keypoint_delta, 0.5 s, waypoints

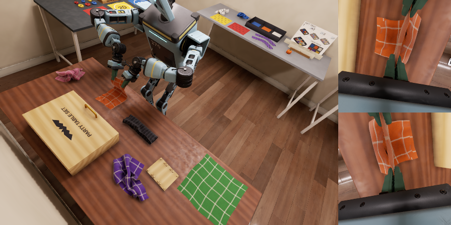R -226 897 987, -13 88 -45, -58 -43 -69, 2. L -146 890 917, -44 88 -18, 58 44 69, 3. Base. Camera 1005, 15 76 63, 98 -19 0

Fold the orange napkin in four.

R520500523499498498504502504 L520500523498499497503503503 B530500500
